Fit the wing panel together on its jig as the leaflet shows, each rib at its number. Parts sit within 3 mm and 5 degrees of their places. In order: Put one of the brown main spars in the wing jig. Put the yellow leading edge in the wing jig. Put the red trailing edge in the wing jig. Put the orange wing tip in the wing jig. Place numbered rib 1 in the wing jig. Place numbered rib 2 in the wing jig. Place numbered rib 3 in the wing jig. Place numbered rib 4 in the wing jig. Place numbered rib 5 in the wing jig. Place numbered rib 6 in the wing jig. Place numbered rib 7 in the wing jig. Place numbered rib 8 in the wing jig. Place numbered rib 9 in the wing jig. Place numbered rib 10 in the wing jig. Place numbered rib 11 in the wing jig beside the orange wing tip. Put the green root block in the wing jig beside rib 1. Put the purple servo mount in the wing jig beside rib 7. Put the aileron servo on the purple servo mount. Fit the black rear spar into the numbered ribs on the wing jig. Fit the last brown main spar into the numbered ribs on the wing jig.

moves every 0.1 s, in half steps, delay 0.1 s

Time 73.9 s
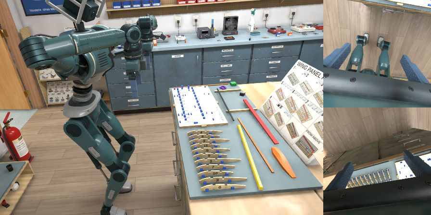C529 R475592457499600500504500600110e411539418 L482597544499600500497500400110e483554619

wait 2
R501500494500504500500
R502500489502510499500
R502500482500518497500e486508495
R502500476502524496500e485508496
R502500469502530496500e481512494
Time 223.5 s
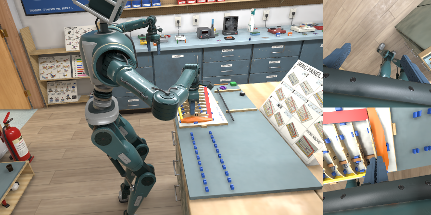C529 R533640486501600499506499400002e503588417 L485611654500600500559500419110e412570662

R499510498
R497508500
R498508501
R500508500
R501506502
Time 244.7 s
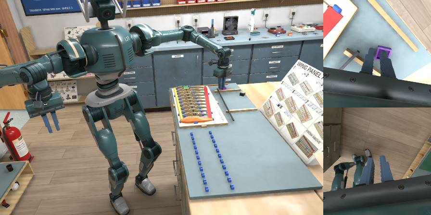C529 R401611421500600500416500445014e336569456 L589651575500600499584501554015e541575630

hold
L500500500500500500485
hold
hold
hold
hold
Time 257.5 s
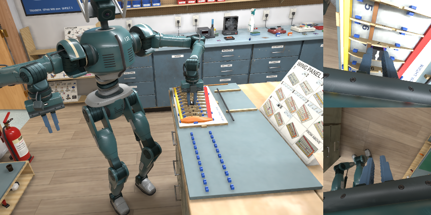C529 R401611421500600500416500445014e336569456 L536645517498600500600502505021e553581590

L500508500
L500508500
L500506500
hold
L500502500
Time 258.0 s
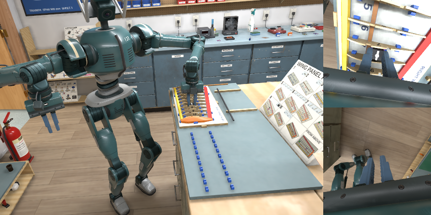C529 R401611421500600500416500445014e336569456 L536647517499600500600501505021e553582590

hold
hold
L500500500500500500512
hold
hold
hold
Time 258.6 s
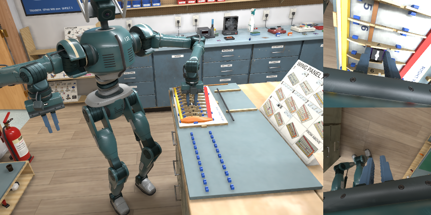C529 R401611421500600500416500445014e336569456 L536647517499600500600501505033e553582590

hold
hold
L500480500
L507460500
L531456502
L560466504500502500486
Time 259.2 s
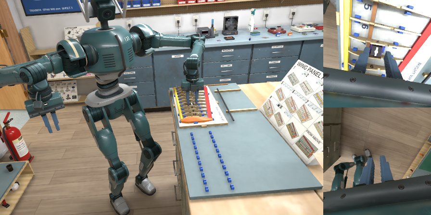C529 R401611421500600500416500445014e336569456 L537642517499600500600501505033e553580591

L581480506
L592490505500502500500
L598496506502502499500
L599500507502504499500
L596504507
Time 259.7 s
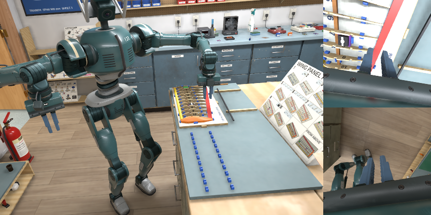C529 R401611421500600500416500445014e336569456 L560638518499600500600501503019e553578593

L591508506500502500500
L580516504
L568524502499502498500
L541530502
L518528502
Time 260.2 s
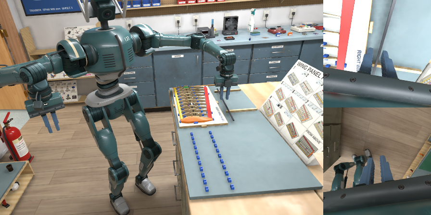C529 R401611421500600500416500445014e336569456 L581642520499600500600501501019e553579590

L504516499
L500506500
hold
hold
L500510500
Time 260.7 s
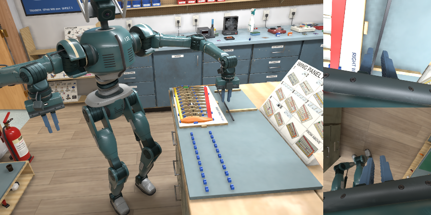C529 R401611421500600500416500445014e336569456 L582645520499600500600501501019e553581589

L499520498502500499500
L497524500
L500518500
L501510502
hold
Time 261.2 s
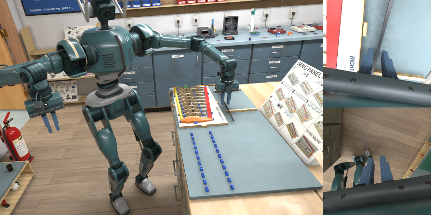C529 R401611421500600500416500445014e336569456 L582649520500600501600500501019e553582588

hold
L500500500500500500481
hold
hold
hold
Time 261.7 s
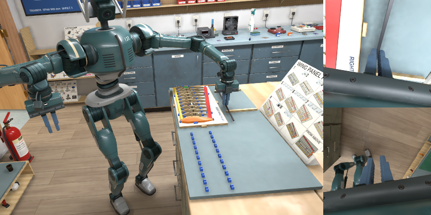C529 R401611421500600500416500445014e336569456 L582649520500600501600500501006e553582588

hold
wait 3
L500480500
L496462501e501478509
L480448502
L462450505
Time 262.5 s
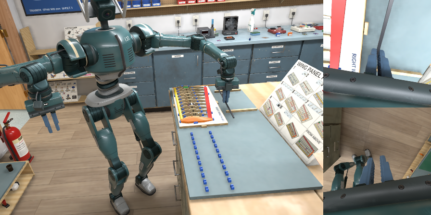C529 R401611421500600500416500445014e336569456 L581644520500600501600500501005e553580589

L440460509498498501500
L423476513
L412488514500496500500
L407496515
L406502513498498501500
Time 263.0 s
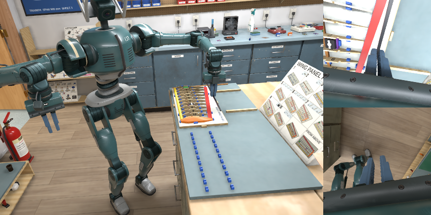C529 R401611421500600500416500445014e336569456 L563637523500600500600500503005e553577597

L409504514498498501500
L419510514
L432514512501498502500
L456520507500498503500
L477522502
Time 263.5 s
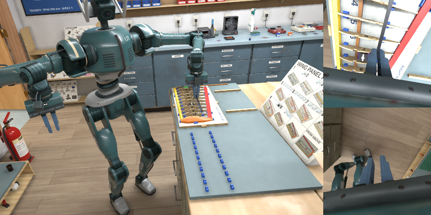C529 R401611421500600500416500445014e336569456 L542639526500600499600500505005e552578601

L493516500
hold
hold
hold
L502504499
L502508499
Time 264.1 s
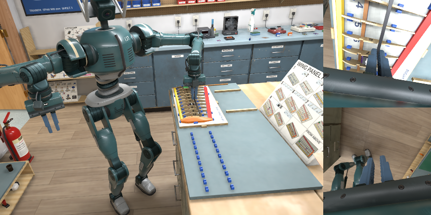C529 R401611421500600500416500445014e336569456 L540641527499600499600501505005e552579601

L502512499
L501512502
L500510503
L499506506
L500504503
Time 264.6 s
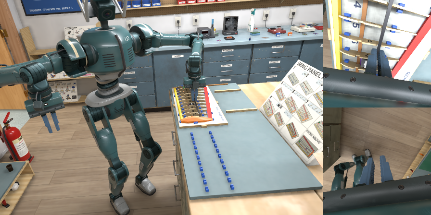C529 R401611421500600500416500445014e336569456 L540644527499600499600501505005e552580601

L500506503
L500508503502500499500
L501508502
L501508502503500500500
L500506500503500500500
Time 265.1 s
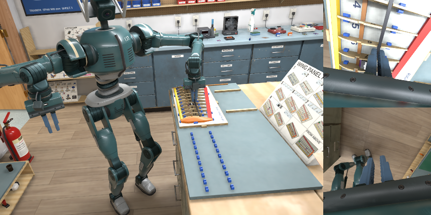C529 R401611421500600500416500445014e336569456 L541645527500600500600500505005e552581601

L500504500
hold
hold
L500500500500500500512
hold
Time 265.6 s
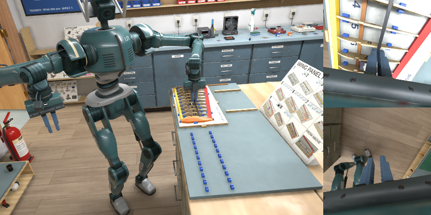C529 R401611421500600500416500445014e336569456 L541646527499600501600501505005e552581600

hold
hold
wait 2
L501478502500498500500e501486502
L502460506500496500500e501478504
L507458520500486500500
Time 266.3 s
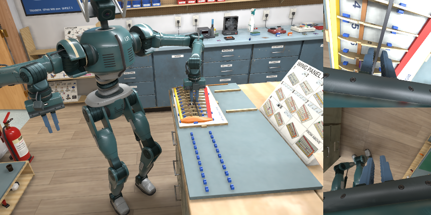C529 R401611421500600500416500445014e336569456 L541645527499600501600501505017e552580600

L510472535500476500500
L514484544500468500500
L517492547500464500500
L519498550500464500500
L519500553500464500500
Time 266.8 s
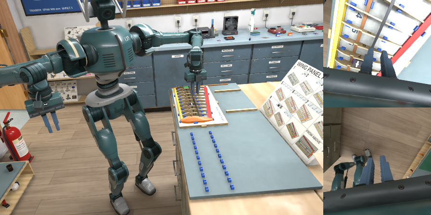C529 R401611421500600500416500445014e336569456 L544638535499600501596500527017e550576610

L517500552500462500500
L517500552500462500500
L517500552500462500500
L519500553500462500500
L519500553500462500500
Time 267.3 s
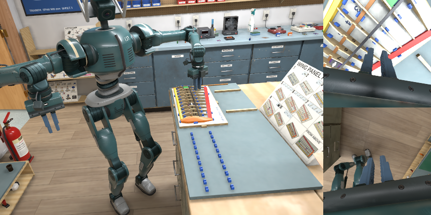C529 R401611421500600500416500445014e336569456 L548638549499600500581501558017e544575624

L519502553500464500500
L517502552500464500500
L517500552500462500500
L517498552500462500500
L519500553502462499500
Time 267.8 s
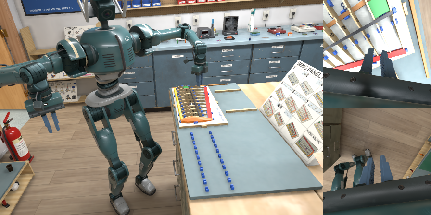C529 R401611421500600500416500445014e336569456 L553638563499600500557501582017e537572636

L519500553502462499500
L519500553500462500500
L517500552500462500500
L517502552500464500500e469498529
L516504550500466500500
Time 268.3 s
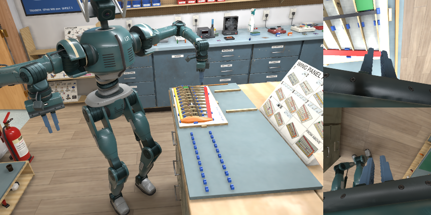C529 R401611421500600500416500445014e336569456 L558638577500600500526500597017e528569644

L517510547500466500500
L515522541500470500500
L513534535500474500500
L509536523500484500500
L504532509
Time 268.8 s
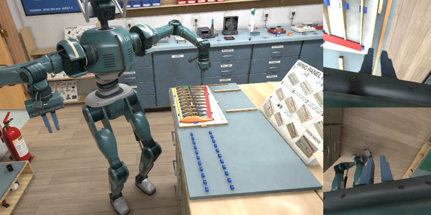C529 R401611421500600500416500445014e336569456 L562642588500600500497500600017e523568649

L500520500
L500506500502500499500
L500500500
hold
L499502498
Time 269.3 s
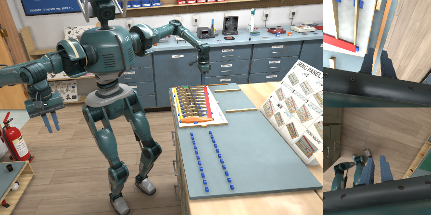C529 R401611421500600500416500445014e336569456 L563646589500600500494500600017e523568649

L499512498498500501500
L499524498
L500528500
L500522500
L500514500
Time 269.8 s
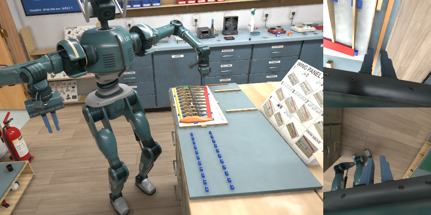C529 R401611421500600500416500445014e336569456 L563651589499600500494500600017e524568648

hold
hold
L500498500500500500483
hold
hold
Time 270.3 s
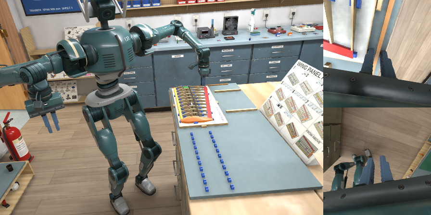C529 R401611421500600500416500445014e336569456 L563652589499600500494500600011e525568648

hold
hold
hold
L500478500
L499456498500502500500
L496438491500508500500
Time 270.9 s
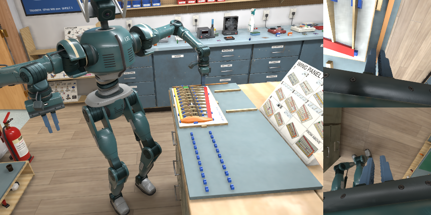C529 R401611421500600500416500445014e336569456 L563649589500600499494500600007e524568648

L492434479500514500500
L487446465500524500500
L482466454500530500500
L481484447500536500500
L480494445500538500500
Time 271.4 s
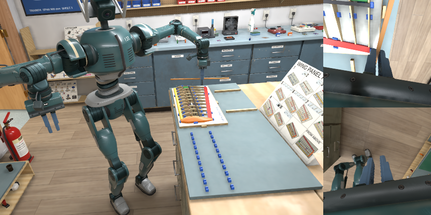C529 R401611421500600500416500445014e336569456 L560636581500600499513501599007e524568648

L479498444500538500500
L477500445500538500500
L477500445499538498500
L477500445499538498500
L477500445500538500500
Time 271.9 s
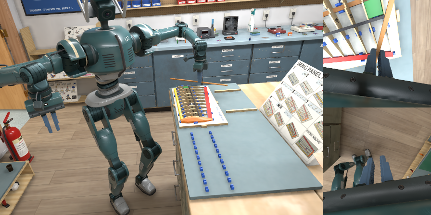C529 R401611421500600500416500445014e336569456 L554636566500600499547501588007e533571640

L475500444500538500500
L473500445498538501500
L471500447497538500500
L471500447499538498500e532504455
L471500447500540500500
